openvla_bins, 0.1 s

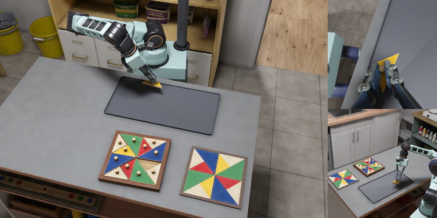R -48 -132 1431, 45 49 75, 27 72 -63, 11. Camera 1074, -1 -66 -75

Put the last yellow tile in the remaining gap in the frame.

128 133 123 128 137 139 0
